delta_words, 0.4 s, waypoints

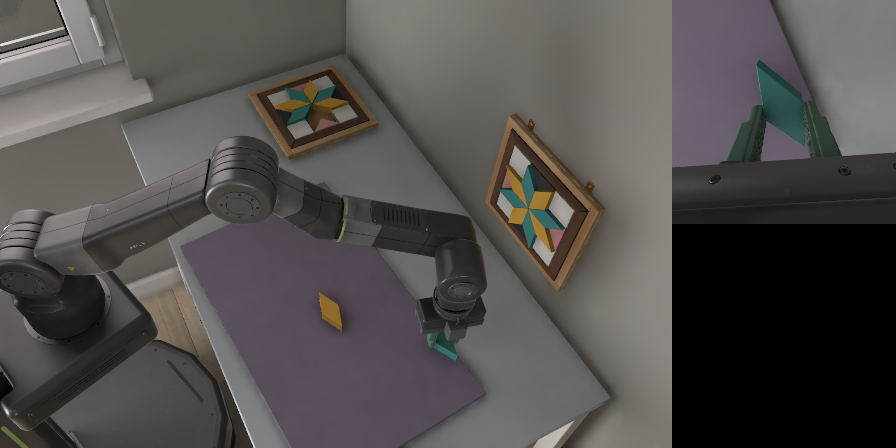R 195 1100 565, 0 100 0, 98 0 18, 34. Base. Camera 1169, 0 80 60, 100 0 0

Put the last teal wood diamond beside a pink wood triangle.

R left 52 up 2 away 152 ccw 4 close 34 B500500500
